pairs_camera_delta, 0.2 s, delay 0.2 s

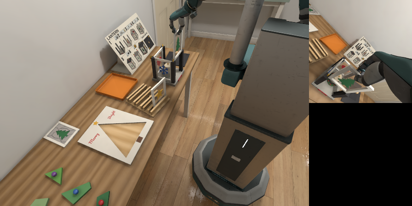R 121 -379 911, 10 57 82, -88 -33 34, 3, tips 14 38 124, 20 55 125, 4 56 125. Base. Camera 1567, -9 -67 -74

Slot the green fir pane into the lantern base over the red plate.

position x=+1 y=+6 z=+6 rotation rx=+0.0 ry=-0.1 rz=+0.0 grip=-3 thumb thumb_x=+1 thumb_y=+15 thumb_z=-6 index index_x=+0 index_y=-10 index_z=-4 middle middle_x=+0 middle_y=-5 middle_z=-2 | base forward=+0 left=+0 turn_left=+0.0
